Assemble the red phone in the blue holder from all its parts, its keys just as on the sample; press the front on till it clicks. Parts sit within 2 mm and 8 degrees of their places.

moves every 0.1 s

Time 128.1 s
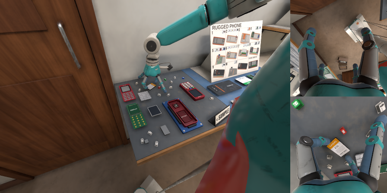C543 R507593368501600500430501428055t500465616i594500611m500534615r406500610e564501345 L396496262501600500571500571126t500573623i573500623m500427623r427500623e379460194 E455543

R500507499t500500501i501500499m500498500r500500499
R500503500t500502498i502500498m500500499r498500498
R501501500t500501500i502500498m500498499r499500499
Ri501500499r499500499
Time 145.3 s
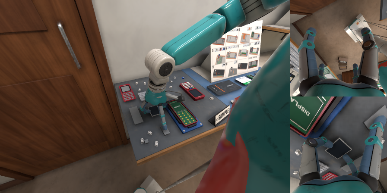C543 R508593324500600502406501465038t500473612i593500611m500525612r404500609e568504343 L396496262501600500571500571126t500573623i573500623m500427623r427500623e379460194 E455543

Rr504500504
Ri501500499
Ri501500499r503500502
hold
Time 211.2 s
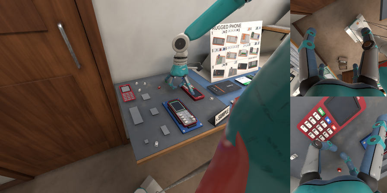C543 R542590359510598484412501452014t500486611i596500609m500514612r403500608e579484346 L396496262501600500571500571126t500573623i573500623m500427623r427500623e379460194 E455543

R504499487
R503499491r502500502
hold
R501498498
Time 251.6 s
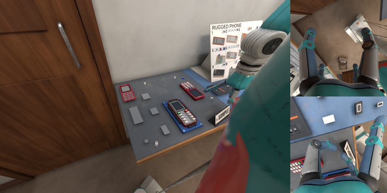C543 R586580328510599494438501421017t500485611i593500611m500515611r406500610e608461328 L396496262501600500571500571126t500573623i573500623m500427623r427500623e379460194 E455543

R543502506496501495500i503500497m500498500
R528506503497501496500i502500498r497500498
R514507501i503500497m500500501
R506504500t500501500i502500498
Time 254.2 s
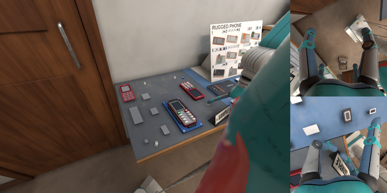C543 R591590320515598489437501422014t500487611i590500614m500514611r403500608e609470329 L396496262501600500571500571126t500573623i573500623m500427623r427500623e379460194 E455543

R494499491r502500502
R498499495r501500501
R500499498
R500496499
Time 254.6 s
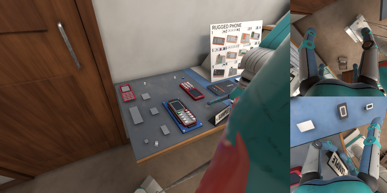C543 R590589317515598489437501422014t500487611i590500614m500514611r403500608e609470329 L396496262501600500571500571126t500573623i573500623m500427623r427500623e379460194 E455543

R500493500r501500500
R500491500t500497500m500503500r501500501
R500490500r500500499
R496486503500497501500t500497500r498500498
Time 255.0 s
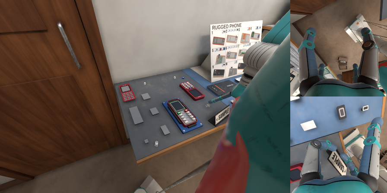C543 R589586318515598489438501422018t500484611i590500614m500516611r406500610e609467329 L396496262501600500571500571126t500573623i573500623m500427623r427500623e379460194 E455543

R489479508502492502500
R480481514503485505500r498500498
R471490520504478507500
R466503524504475508500
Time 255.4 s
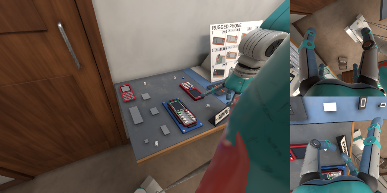C543 R579580325509600497460501408020t500483611i590500614m500516611r406500611e608462329 L396496262501600500571500571126t500573623i573500623m500427623r427500623e379460194 E455543

R468515523503476508500
R476518517502482507500r498500498
R486514510502490505500e493515507
R494507504501496502500
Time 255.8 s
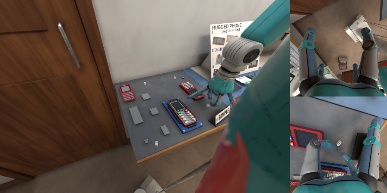C543 R570587332501600501482501402020t500483611i590500614m500516611r407500612e605471332 L396496262501600500571500571126t500573623i573500623m500427623r427500623e379460194 E455543

R498502501r498500498
R500500500500500500500
hold
Rr498500498
R502501499500497500500t500501500i506500495m500499500r496500496
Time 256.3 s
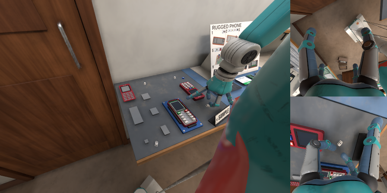C543 R569588332501600501483501402020t500483611i590500614m500516611r408500612e605471333 L396496262501600500571500571126t500573623i573500623m500427623r427500623e379460194 E455543

R503506499500493500500i505500495r496500497
R504510499500492500500i506500495r495500496
R503510499500494500500i503500497r497500497
R501508500500497500500t500503500i503500497m500497500r498500498
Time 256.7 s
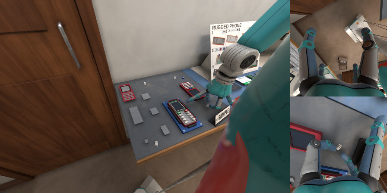C543 R570592332501600501493501400018t500484611i594500610m500516611r405500610e604474333 L396496262501600500571500571126t500573623i573500623m500427623r427500623e379460194 E455543

R500505500t500501500m500499500
R500503499i499500500r499500499
Rt500500499i501500500m500499500r497500498
R501499500t500501500i500500501r498500498
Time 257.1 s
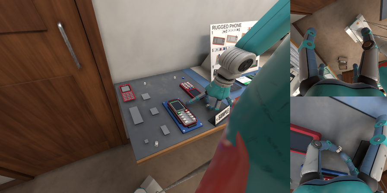C543 R570594332501600500493501400016t500485611i595500609m500514611r407500611e604476334 L396496262501600500571500571126t500573623i573500623m500427623r427500623e379460194 E455543

Rt500501500i501500499
Ri499500501
Rt500504500i500500499m500495500r498500499
hold
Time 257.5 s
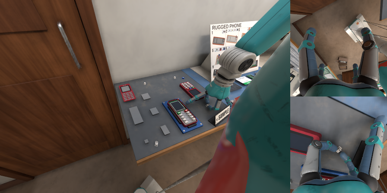C543 R571594332501600501493501400013t500487611i593500611m500513611r404500609e604476334 L396496262501600500571500571126t500573623i573500623m500427623r427500623e379460194 E455543

Rt500504500m500495500
Rt500504500m500495500
Rt500504500m500495500
Rt500504500m500495500
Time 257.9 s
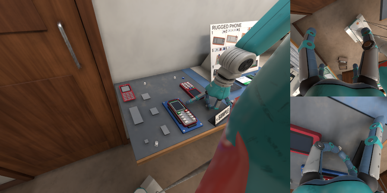C543 R571593332501600501493501400003t500492611i593500612m500507612r405500610e604476334 L396496262501600500571500571126t500573623i573500623m500427623r427500623e379460194 E455543

Rt500500499i503500497m500499499
Rt500500499i503500498r500500499
Rm500499498
Ri502500498
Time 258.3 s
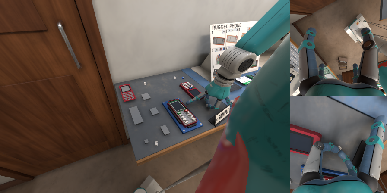C543 R571593332501600501493501400003t500491611i593500611m500507611r406500611e604476334 L396496262501600500571500571126t500573623i573500623m500427623r427500623e379460194 E455543

Rr499500499
Ri499500501
R500495500
R500490500
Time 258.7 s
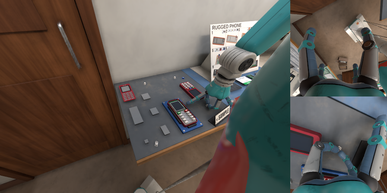C543 R571593332501600501493501400003t500491611i595500610m500507611r408500613e604476334 L396496262501600500571500571126t500573623i573500623m500427623r427500623e379460194 E455543

R500482499i500500499
R499476498500502500500
R496479497501510500500
R493487494501520500500
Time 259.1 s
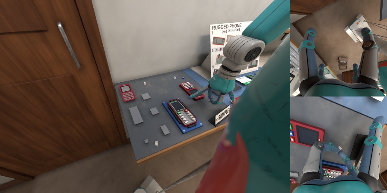C543 R569585331501600501487501401003t500491611i592500612m500507611r408500613e605469332 L396496262501600500571500571126t500573623i573500623m500427623r427500623e379460194 E455543

R489494490501531500500i503500498
R485497487502541500500
R482499485503547500500t500501499
R481499485503549499500
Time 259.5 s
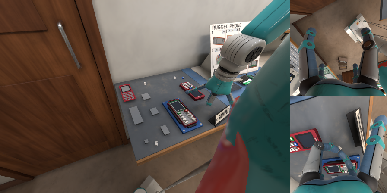C543 R563583326502600504434504425003t500491611i594500611m500507611r408500613e605473332 L396496262501600500571500571126t500573623i573500623m500427623r427500623e379460194 E455543

R482499485502549499500
R482499484502549499500
R482499485502549498500
R481499485501550497500
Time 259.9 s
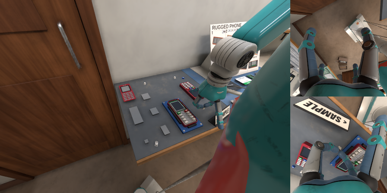C543 R555583320507600504401508489003t500492611i594500610m500507611r408500613e603483333 L396496262501600500571500571126t500573623i573500623m500427623r427500623e379460194 E455543

R481499485500549497500i499500500
R482499485500549498500e491524500
R482499485500549498500e491522500
R482499486499548498500
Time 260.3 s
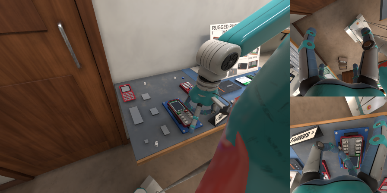C543 R547584313512599498421511560003t500492611i593500611m500507611r408500613e600494333 L396496262501600500571500571126t500573623i573500623m500427623r427500623e379460194 E455543

R485499487499543498500
R488499489499535498500
R492501493499522499500
R496502497500511500500
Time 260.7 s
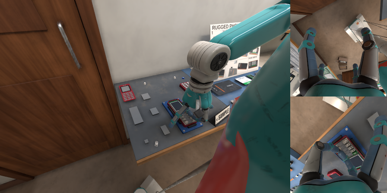C543 R541584309511599490461513591003t500492611i593500610m500507611r408500613e598501332 L396496262501600500571500571126t500573623i573500623m500427623r427500623e379460194 E455543

R498502499500504500500
R500500499500501500500
hold
hold
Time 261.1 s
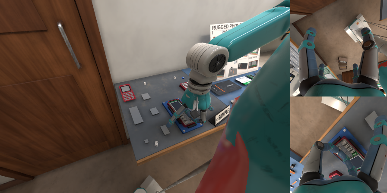C543 R541585308511599490465513593003t500492611i593500610m500507611r408500613e598502331 L396496262501600500571500571126t500573623i573500623m500427623r427500623e379460194 E455543

R501502500
R501506500
R501506500
R501505499
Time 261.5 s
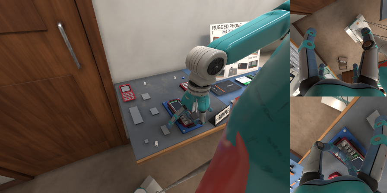C543 R541587309511599490464513593003t500492611i593500610m500507611r408500613e598503331 L396496262501600500571500571126t500573623i573500623m500427623r427500623e379460194 E455543

R501504499
hold
R499500499
R497499499
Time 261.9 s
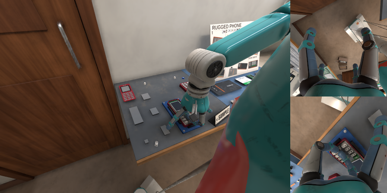C543 R541588308511599490464513593003t500492611i593500610m500507611r408500613e598504331 L396496262501600500571500571126t500573623i573500623m500427623r427500623e379460194 E455543

R497499501
R498499502r498500498
Rm500499500r499500499
Rt500499500m500501500r499500500
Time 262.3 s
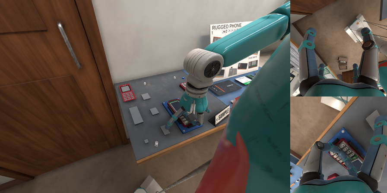C543 R540588309511599490465513593003t500491611i593500610m500507611r409500613e597505331 L396496262501600500571500571126t500573623i573500623m500427623r427500623e379460194 E455543

Rt500498500m500502500r499500499
Rt500497500m500503500
Rt500498500i501500499m500503500r497500498
Ri502500499r496500497
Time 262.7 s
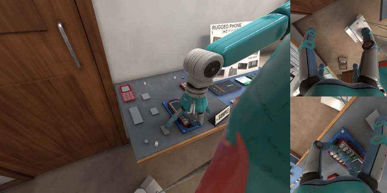C543 R540588309510599490464513593008t500489611i594500610m500510611r408500612e597505331 L396496262501600500571500571126t500573623i573500623m500427623r427500623e379460194 E455543

Rr496500497
Rm500501500
Ri501500500r499500499
Rr499500499
R500498500
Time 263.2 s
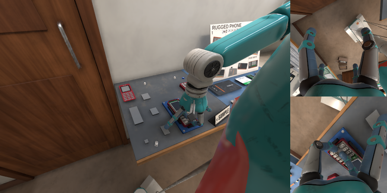C543 R540588309511599490464513593009t500489611i596500609m500511611r405500610e597505331 L396496262501600500571500571126t500573623i573500623m500427623r427500623e379460194 E455543

R498494503500497501500r498500498
R494491509500492501500i502500499
R483490521500481503500
R473491533500468505500t500497501i501500499m500503500
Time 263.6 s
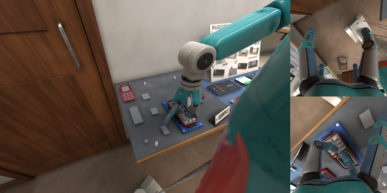C543 R534585316509599492445512583009t500489611i596500609m500511611r405500610e594503334 L396496262501600500571500571126t500573623i573500623m500427623r427500623e379460194 E455543

R465494544500459507500
R460497550499454508500m500502500
R458498551497452507500
R459498550496452506500e462495516
